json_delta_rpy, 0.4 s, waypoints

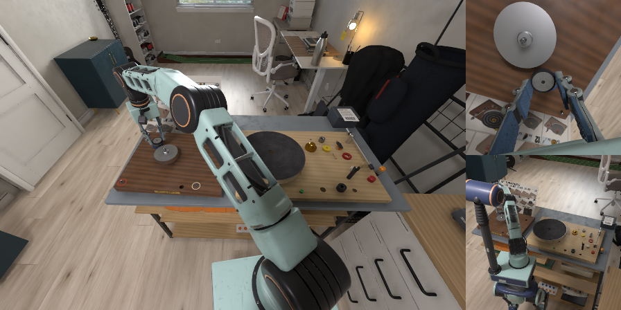R 613 381 118, 7 4 -100, -43 90 0, 43. Base. Camera -2 124 640, 66 -9 -74, -14 -99 0

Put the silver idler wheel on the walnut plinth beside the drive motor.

{"arm": {"position": {"x": 0.0, "y": 0.0, "z": -10.0}, "grip": 0.24}}
